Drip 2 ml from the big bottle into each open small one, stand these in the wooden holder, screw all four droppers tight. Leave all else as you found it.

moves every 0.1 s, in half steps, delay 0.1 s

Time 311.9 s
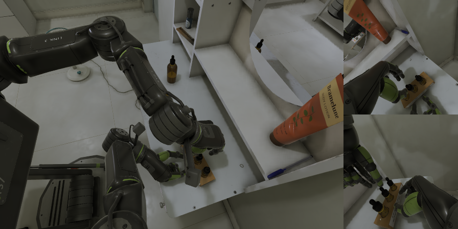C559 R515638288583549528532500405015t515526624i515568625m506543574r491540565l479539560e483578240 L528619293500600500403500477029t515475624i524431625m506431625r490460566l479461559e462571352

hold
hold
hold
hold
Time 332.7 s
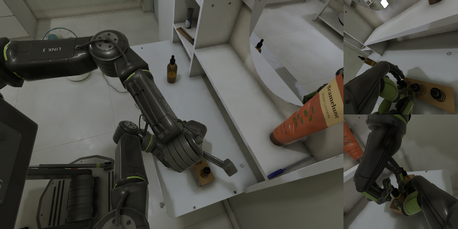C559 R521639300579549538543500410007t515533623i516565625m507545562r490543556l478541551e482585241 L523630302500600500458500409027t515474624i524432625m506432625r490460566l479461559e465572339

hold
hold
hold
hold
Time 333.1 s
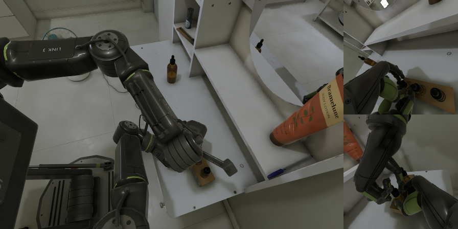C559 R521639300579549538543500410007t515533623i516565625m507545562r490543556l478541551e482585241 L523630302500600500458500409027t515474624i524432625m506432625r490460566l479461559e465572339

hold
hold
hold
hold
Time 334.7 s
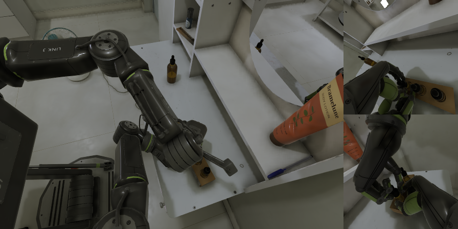C559 R521639300579549538543500410007t515533623i516565625m507545562r490543556l478541551e482585241 L523630302500600500458500409015t515470624i524439625m507440626r490460565l478461558e465572339

L500500500500554500500t500492498r500500497l501499498e491486547
L500502500500596500500r500500497l500500498
L498500501500614500500r500500497l500500498e471486601
L498500501500618500500t500490498m499505498r500500497l500500498
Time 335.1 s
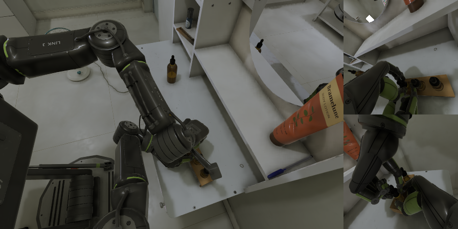C559 R521640300579549538543500410007t515533623i516565625m507545562r490543556l478541551e482585241 L523630302500600500420500440015t515471624i523440625m507441625r490460561l479460555e461569354

L499502498500616500500t500489497i499505498r500499497l500499498e461498589
L499502498498610501500t500488497i499506498m499506498l500499498e463496572
Ri509454471 L499500498498594501500r500499498l500499498
L500500500497578499500
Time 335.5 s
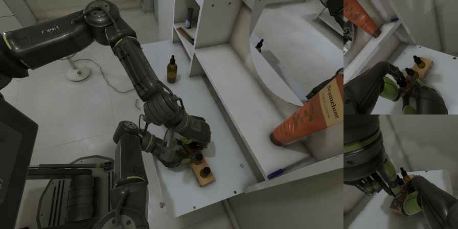C559 R521639300579549538543500410007t515533623i516565625m507545562r490543556l478541551e482585241 L523630302500600501401500512014t516470624i523439625m506441625r490459558l479459553e455569367

L499500498498570501500t499490497m500504498e488514521
L500500500498548501500t500495499i500502499m500502499
L500500500499520498500t500501500i500499500m500499500r500500501l500500501
Lt500503500i500497500m500497500
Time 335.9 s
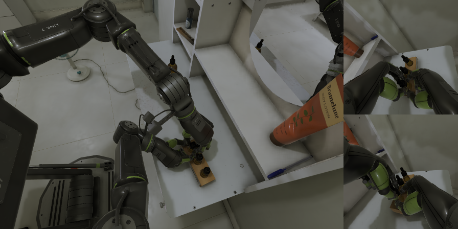C559 R521640300579549538543500410007t515533623i516565625m507545562r490543556l478541551e482585241 L523630302501600500419501559015t516470624i524439625m506441625r490459557l478459552e453571372

L499500498500500500500t499504500i500496500m500495500
Lt500504500i500496500
Lt500501500m500494500r500500501l500501501
Lt499500500i500498500r500500502l500500502
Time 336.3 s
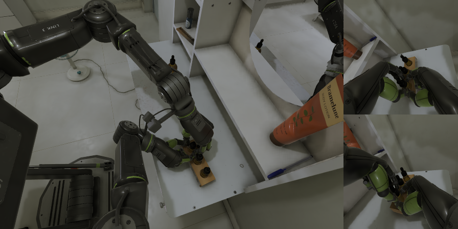C559 R521640300579549538543500410007t515533623i516565625m507545562r490543556l478541551e482585241 L523630302501600500420501560023t516474624i524435625m506437625r490459558l478459553e453572372

Ll501502505
L497498499500478500500m501499500r500502504l501501504
L497498499501446502500l500500503e505488490
L499496498500430500500r500501503l500500502
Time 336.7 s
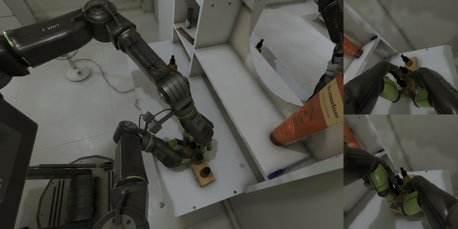C559 R521639300579549538543500410007t515533623i516565625m507545562r490543556l478541551e482585241 L523630302501600500413501549026t515474624i524433625m506432625r491460562l479461557e453570371

L499498498502416499500r500500502
L499498498502402499500
L499498498500392500500r500500502l500500501
L499498498500388500500e537498411
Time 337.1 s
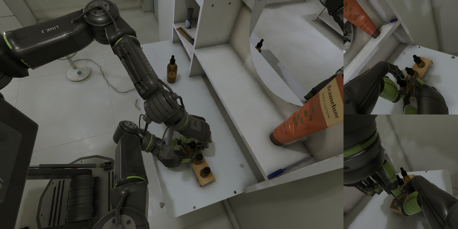C559 R521639300579549538543500410007t515533623i516565625m507545562r490543556l478541551e482585241 L523630302500600500401500485026t515474624i524433625m507432625r491461564l479461559e458569361

L497498499502384499500r499499501
L497496497502382499500
L494498496501404502500t500495500i500504500m500505500e522516408
L495500497501450502500
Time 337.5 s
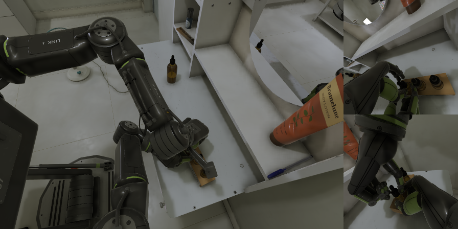C559 R521639300579549538543500410007t515533623i516565625m507545562r490543556l478541551e482585241 L523630302501600499446500416026t515474624i524433625m507433625r490460566l478460560e465571340

Lt500495500i500505500m500505500
Lt500501500i500505500m500505500
Lt500501500i500505500m500505500
Li500505500m500503500
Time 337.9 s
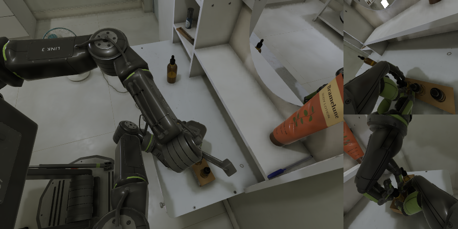C559 R521640300579549538543500410007t515533623i516565625m507545562r490543556l478541551e482585241 L523630302501600500458500409017t515471625i524438625m507439625r490460566l478460560e465571338

Lt500496499i500501499m500501499
Lt501491498i499501499m500502498r500500499l501500499
Lt501487497i499503499m499504498r500500497l501500497
Li499505499m499506498
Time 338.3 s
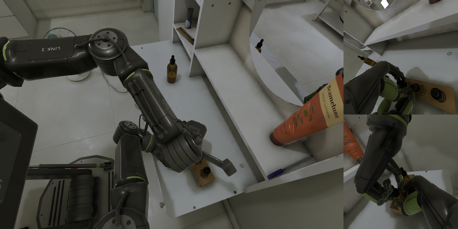C559 R521640300579549538543500410007t515533623i516565625m507545562r490543556l478541551e482585241 L523630302500600500458500409016t515471624i524440625m507440625r490460566l478460559e465571338

L500498500500522500500i499506498r500500497l501500497
L500498500500568500500i499507498r500500497
L501500502500604500500l500500498e476480592
L501500502500616500500t500489497i499506498r500499497l500500498
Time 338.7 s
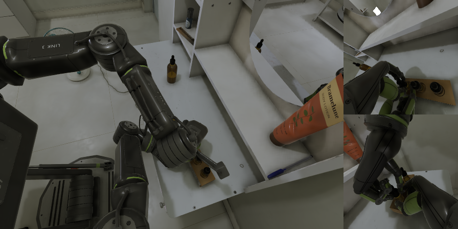C559 R521640300579549538543500410007t515533623i516565625m507545562r490543556l478541551e482585241 L523630302500600500438500422014t515470624i524440625m506441625r490460562l479460556e464570345

L500500500500616500500
L499500498500614500500r500499497l500499498e463506584
L499500498500606500500e468494562
L500498500498590501500
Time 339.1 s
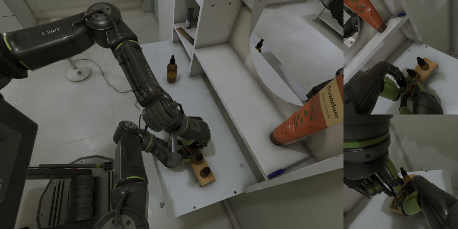C559 R521639300579549538543500410007t515533623i516565625m507545562r490543556l478541551e482585241 L523631302500600501400500507014t516470624i524440625m506441625r490459558l478460553e455568367

L500498500498578501500r500499499l500499498
L499500498497568499500t499492498i499505499m500503499l500499499
L500498500497540499500t500497499i500502499m500501499l501500500
L500498500t500501500i500499500m500499500r500501501l500501501e499504503
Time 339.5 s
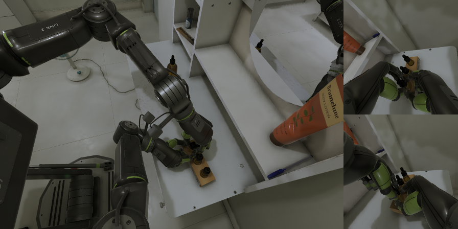C559 R521640300579549538543500410007t515533623i516565625m507545562r490543556l478541551e482585241 L523630302501600501417501555014t516470624i524440625m506441625r490458557l478459551e453571371

Lt500503500i500497500m500497500e501494497
L499498498500500500500t500505500i500495500m500495500
Lt499505500i500493500m500493500r500500502l500500502
Lt499501500i500496500r500500506l501502503
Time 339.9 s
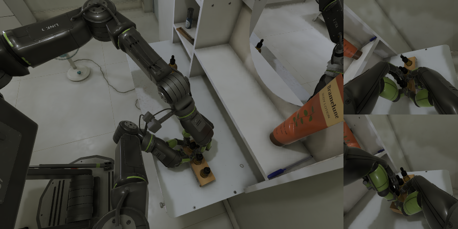C559 R521640300579549538543500410007t515533623i516565625m507545562r490543556l478541551e482585241 L523630302501600500420501560023t516474624i524435626m506436625r490460558l478459552e453571372

Ll501501505
L499500498500494500500r500500504
L497500499500470500500r500500502l500499503e504500494
L497498499500442500500i499500500r500500502l500500502
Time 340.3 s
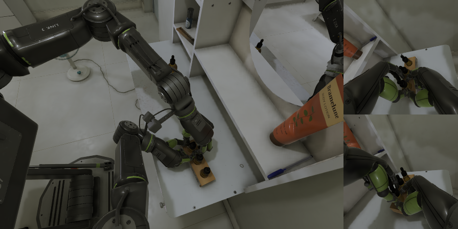C559 R521639300579549538543500410007t515533623i516565625m507545562r490543556l478541551e482585241 L523631302501600500419501558027t515474624i524432626m506432625r490460564l478461557e453570372

L499498498500428500500
L499498498500416500500r500500501
L499496498500402500500
L499496498502392499500e537492422
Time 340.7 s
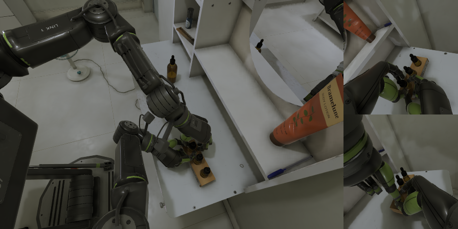C559 R521639300579549538543500410007t515533623i516565625m507545562r490543556l478541551e482585241 L523631302500600499400500501027t515474624i523432626m506432625r490460566l478461559e457569364

L499498498502386499500
L499496496502382499500e535504393
L497498497501382502500t500499500i500502500m501501500
L494496496501412502500t500495500i500505500m501505500
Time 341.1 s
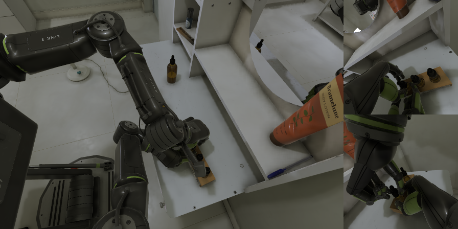C559 R521640300579549538543500410007t515533623i516565625m507545562r490543556l478541551e482585241 L523631302501600499426500433027t515474624i523432626m506432625r490460566l478461559e463569349

L495498497501460502500i500506500m500505500
Lt500495500i500506500m500505500
Lt501500500i500506500m500505500
Li500504500m500505500
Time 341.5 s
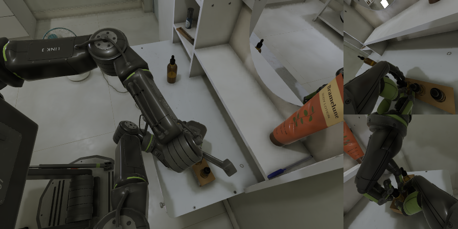C559 R521639300579549538543500410007t515533623i516565625m507545562r490543556l478541551e482585241 L523630302500600500458500409017t515471625i523439626m506438625r490460566l478461559e465571338

Li500500499m500505500
Lt500495499i500503499m500501499
Lt500490498i499505499m500502499r500500499l501500499
Lt500489497i499506498m500503498r500500497l501500497
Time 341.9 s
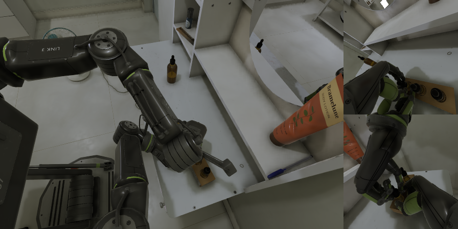C559 R521640300579549538543500410007t515533623i516565625m507545562r490543556l478541551e482585241 L523630302500600500458500409016t515472625i524440626m507441626r490460566l478461559e465571338

Li499506498
L499500498500526500500t501491498r500500497l501500497
L500500500500568500500r500500497e488482559
L499498503500594500500m499504498l500500498
